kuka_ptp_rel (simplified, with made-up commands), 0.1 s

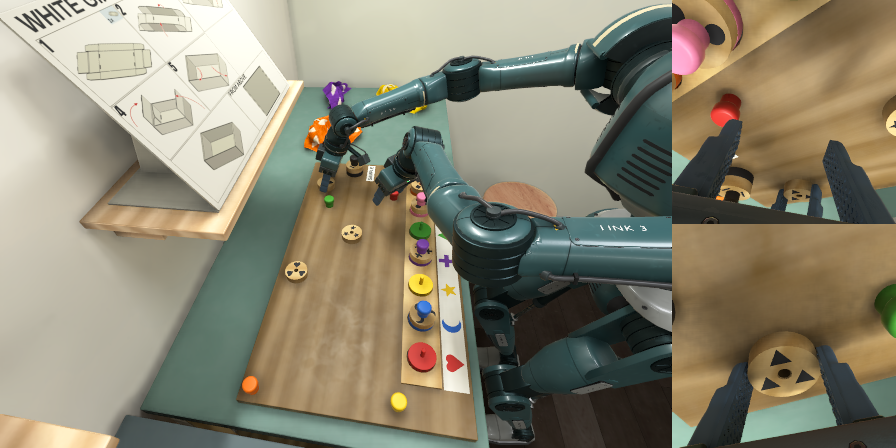R joints 73 24 -83 46 -109 64 -150, 668 -244 35, 29 -1 -96, 8 100 1, 50. L joints 81 0 -98 79 -112 61 -141, 485 -140 93, 28 -30 -91, 73 69 0, 64. Torso joints 427. Base. Camera 482 496 658, 15 -67 -73, -99 -16 -6

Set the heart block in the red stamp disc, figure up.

R: PTP_REL {A1 0.78, A2 1.15, A3 -0.01, A4 2.48, A5 -0.06, A6 1.22, A7 1.19}
R: GRIP(40.5)
L: PTP_REL {A1 0.18, A2 1.85, A3 0.22, A4 -0.96, A5 0.32, A6 -0.09, A7 0.22}
